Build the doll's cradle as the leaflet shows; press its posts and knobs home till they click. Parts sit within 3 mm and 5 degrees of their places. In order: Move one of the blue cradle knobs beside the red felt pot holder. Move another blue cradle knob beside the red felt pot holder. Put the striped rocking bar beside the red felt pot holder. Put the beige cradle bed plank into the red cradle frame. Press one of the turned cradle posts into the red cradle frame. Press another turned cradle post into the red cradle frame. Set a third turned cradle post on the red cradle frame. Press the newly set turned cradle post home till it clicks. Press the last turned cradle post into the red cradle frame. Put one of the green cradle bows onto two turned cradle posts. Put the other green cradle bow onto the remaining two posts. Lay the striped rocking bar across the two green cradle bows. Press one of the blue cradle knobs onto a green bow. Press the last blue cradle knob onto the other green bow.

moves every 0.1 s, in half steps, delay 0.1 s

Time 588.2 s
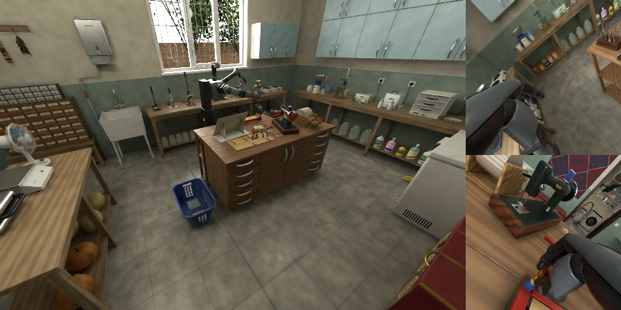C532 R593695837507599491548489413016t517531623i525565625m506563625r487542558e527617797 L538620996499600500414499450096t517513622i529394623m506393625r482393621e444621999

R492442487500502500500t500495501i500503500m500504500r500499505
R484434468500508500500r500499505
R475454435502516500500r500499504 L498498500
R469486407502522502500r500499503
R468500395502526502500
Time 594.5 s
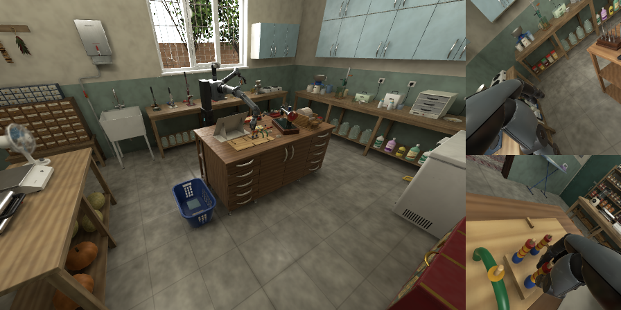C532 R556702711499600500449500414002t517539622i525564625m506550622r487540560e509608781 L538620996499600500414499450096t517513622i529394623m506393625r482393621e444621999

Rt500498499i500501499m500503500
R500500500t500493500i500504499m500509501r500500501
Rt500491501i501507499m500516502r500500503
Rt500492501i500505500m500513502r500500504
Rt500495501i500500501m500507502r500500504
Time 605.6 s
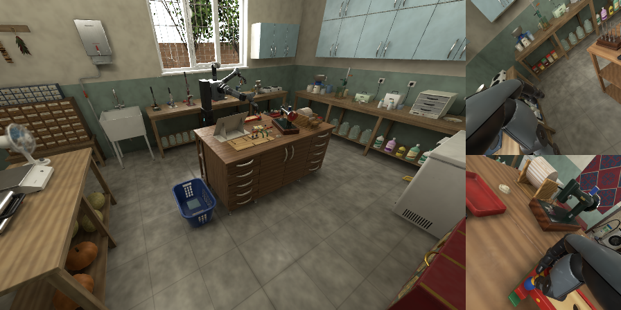C532 R579695863501600495571495429005t517535623i524555624m506557624r486543557e528628802 L538620996499600500414499450096t517513622i529394623m506393625r482393621e444621999

Rt503524490
Ri499488495
Rt502523491i499489495m500486493
Rt501512496i500495498m500493497
Rt500500499i500501500m500499500
Rt500499500m500501500
Rt500499500i500501500m500501500
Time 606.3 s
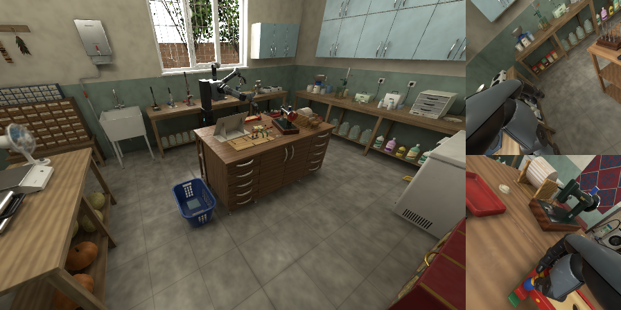C532 R579695863501600495571495430008t517533623i524557624m506558625r486543556e528628801 L538620996499600500414499450096t517513622i529394623m506393625r482393621e444621999

Rt500499500i500502500m500502499
Rt500498500i500503500m500503500
R500500500t500492500i501510500m500510499r500498504
Rt500491500i501510500m500509500r500499505
Rt500495500r500499505
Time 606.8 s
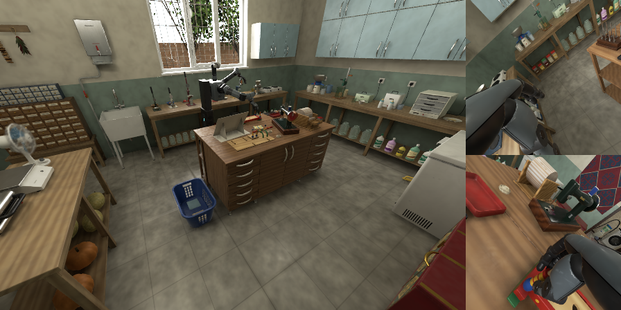C532 R579695863501600495571495429021t517527623i525564624m506565624r487542558e528628802 L538620996499600500414499450096t517513622i529394623m506393625r482393621e444621999

Rt500499500r500499506
Rr500499505
Rr500499504
hold
Rr500500501
R500488500r500500501
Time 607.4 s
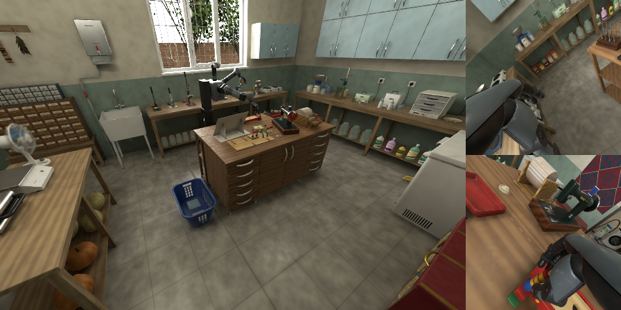C532 R579695863501600495571495429029t517524623i526569624m506569625r487540566e528628802 L538620996499600500414499450096t517513622i529394623m506393625r482393621e444621999

R500468502
R497448492
R495432474500502500500
R493444446500506500500
R489474415500508502500
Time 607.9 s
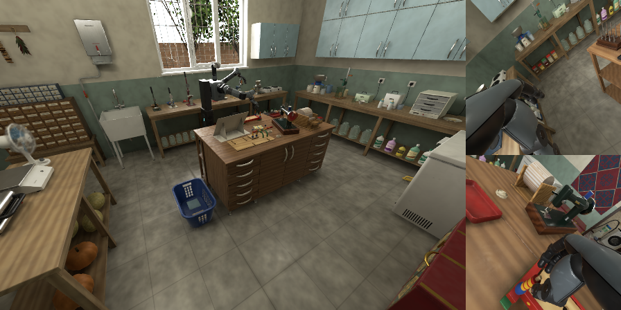C532 R579685861502600495570495429029t517524623i526569624m506569625r487540567e527622799 L538620996499600500414499450096t517513622i529394623m506393625r482393621e444621999

R488496395500510502500
R487502391500510500500
R488502393502510500500
R488500393502510500500
R488500393500510500500
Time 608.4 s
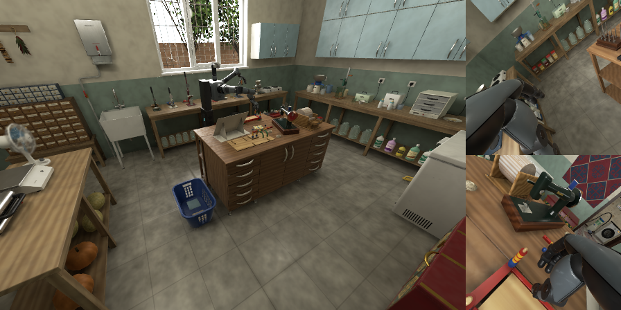C532 R576682834501600496564496423029t517524623i526569624m506569625r487540567e515601786 L538620996499600500414499450096t517513622i529394623m506393625r482393621e444621999

R487502391500510502500
R487502391500510502500
R487500391502512500500
R488500393502512500500
R489500390500510500500
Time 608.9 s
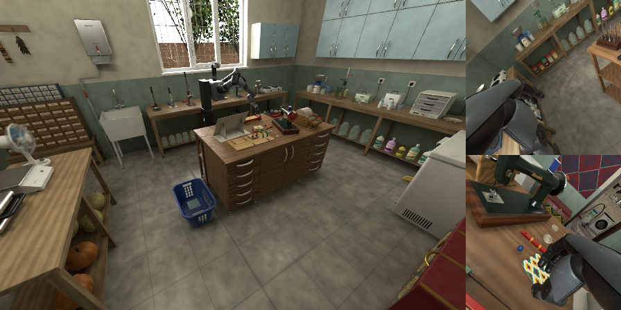C532 R573683805500600497556497417029t517524623i526569624m506569625r487540567e505576789 L538620996499600500414499450096t517513622i529394623m506393625r482393621e444621999

R489502390500510500500
R489502390500510500500
R489502390500510500500
R487502391500510500500
R487502391500510498500
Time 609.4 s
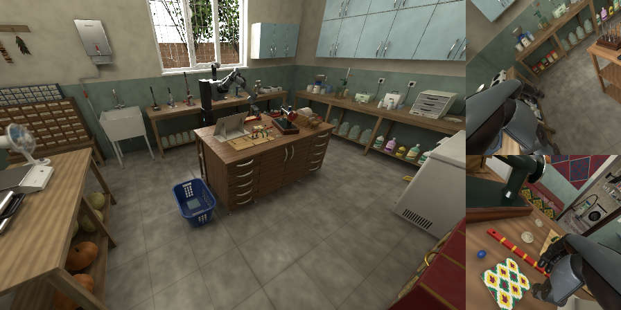C532 R571683775500600497548498412029t517524623i526569624m506569625r487540567e501568792 L538620996499600500414499450096t517513622i529394623m506393625r482393621e444621999

R487500391502510498500
R487500391502510500500
R489500390500510500500
R489502390500512498500
R489502388500512498500
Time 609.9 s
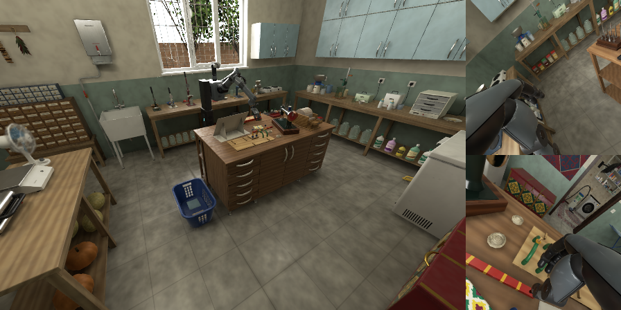C532 R568684749499600499541499409029t517524623i526569624m506569625r487540567e501571790 L538620996499600500414499450096t517513622i529394623m506393625r482393621e444621999

R487502389500510500500
R487500389500510500500
R485500391500510498500
R486502393500510498500
R487504403500510498500
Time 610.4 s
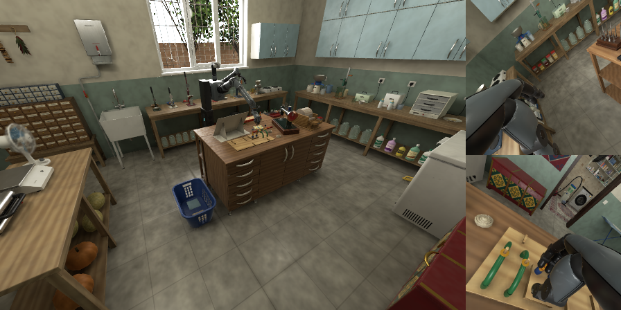C532 R565685716499600500531500405029t517524623i526569624m506569625r487540567e502582783 L538620996499600500414499450096t517513622i529394623m506393625r482393621e444621999

R491506418500508498500
R492512443
R494522473498502500500
R497522492
R498512498
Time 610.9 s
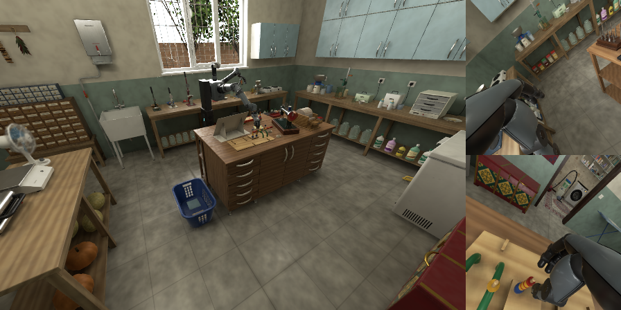C532 R563687698500600500526500403029t517524623i526569624m506569625r487540567e505595780 L538620996499600500414499450096t517513622i529394623m506393625r482393621e444621999

hold
hold
R500502502t500499500i500501500m500499500
R502512502502500500500
R502524500502500502500t500508499i500497500m500496499r500500499
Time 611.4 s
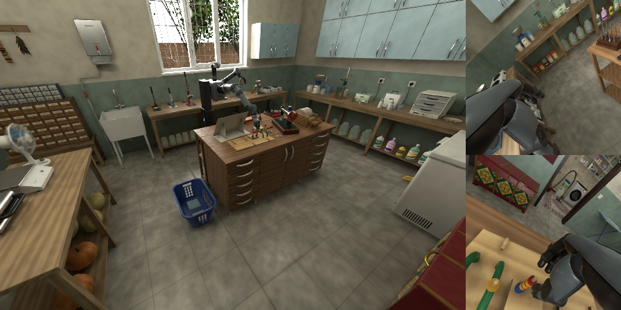C532 R563689698500600500525500403029t517524623i526569624m506569625r487540567e505596780 L538620996499600500414499450096t517513622i529394623m506393625r482393621e444621999

R502532500502500502500t500501500i500499500m500498500r500501500
R500536500t500504499i500499500m500497499r500501500
R500536500t501514496i499493498m500492497r500500498
R498534500t500501500i500499500m500499500r500499500
R500528500t501507499i500496499m500497499r500500499
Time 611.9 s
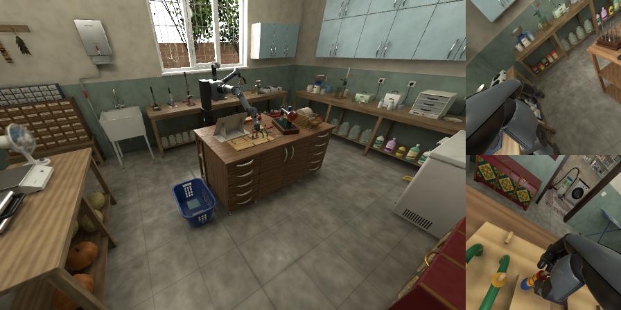C532 R564698698499600501525502403013t517534621i525564623m506562623r487541565e506604779 L538620996499600500414499450096t517513622i529394623m506393625r482393621e444621999

R500522502t499492503i500502501m500505502r500500501
R500512500t499494502i500502501r500500501
hold
Rt500498500
hold
Rt500504500i500498500m500497500
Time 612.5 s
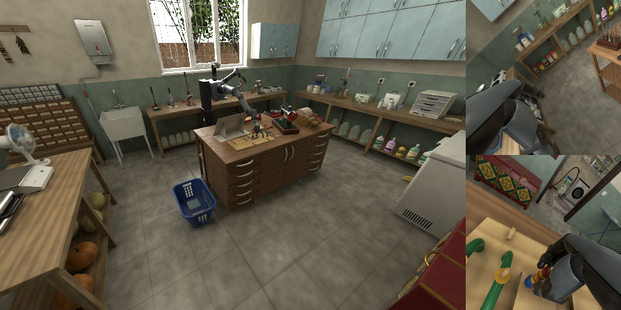C532 R563702698499600501525502403023t517527624i525567625m506566625r487540567e506608779 L538620996499600500414499450096t517513622i529394623m506393625r482393621e444621999

Rt500505500i500495500m500495500
Rt500505500m500495500
Rt500504500i500495500m500495500
Rt500504500i500495500m500495500
Rt500504500i500495500m500495500
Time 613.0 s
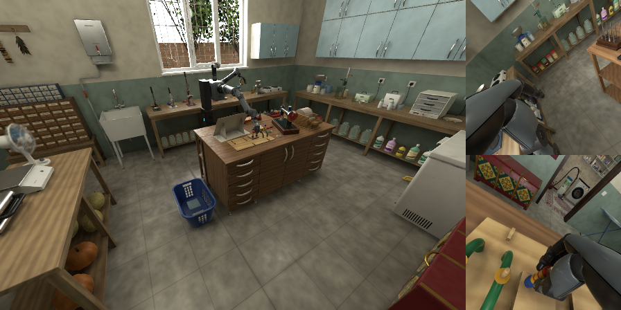C532 R563702698499600501525502403012t517532624i525562625m506561625r487540567e506608779 L538620996499600500414499450096t517513622i529394623m506393625r482393621e444621999

Rt500499500i500500499m500495500
Rt501502499i500498499m500499499
Rt502517494i499491497m500494496r500500499
Rt503529489i499486496m500490494r500500497
Rt503529488i499485494m500489494
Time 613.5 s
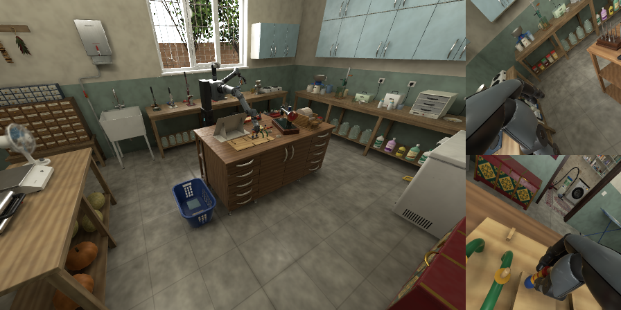C532 R563702698499600501525501403008t517534623i525559625m506556624r487540566e506608779 L538620996499600500414499450096t517513622i529394623m506393625r482393621e444621999

Rt504527489i499484494r500500497
Rt504526489i499483493r500500497
Rr500500497
Rr500500497
R500496500
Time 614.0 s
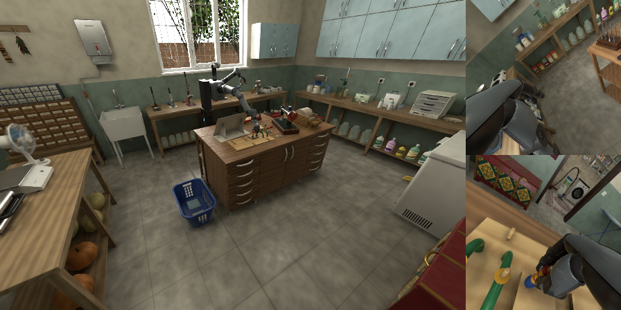C532 R563702698499600501525501403005t516536623i525560625m506556624r487540561e506608779 L538620996499600500414499450096t517513622i529394623m506393625r482393621e444621999

R500482500r500501497
R500460502
R500436512500502500500
R499420526500504500500r500501499
R499426553502510500500t505528487i499482493m500488494
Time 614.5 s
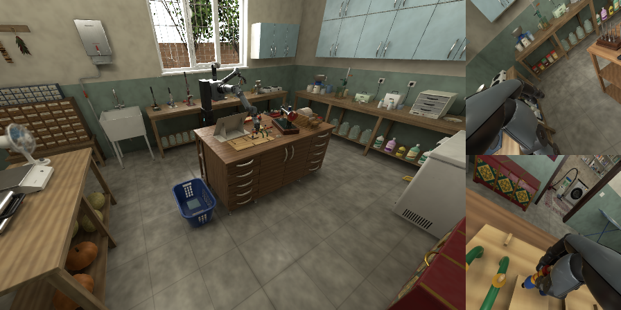C532 R564692700499600501524501403005t516536623i525560625m506556624r487541558e506600780 L538620996499600500414499450096t517513622i529394623m506393625r482393621e444621999

R500444579502516500500t506533484i498480492m500486493r500501499
R501466597500520502500t506535481i498478490m500484491r500501499
R504480606500520502500i498477490
R504488608500522502500t506534482
R502490609500522502500
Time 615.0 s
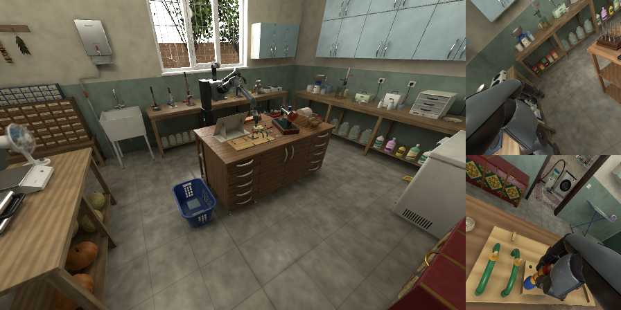C532 R563681722500600500509500400004t516537622i525560625m506556624r486543556e501580784 L538620996499600500414499450096t517513622i529394623m506393625r482393621e444621999

R501492611500522502500
R501492611500522502500
R501492611500522502500
R501492611498522500500
R494492610498522500500e500500500
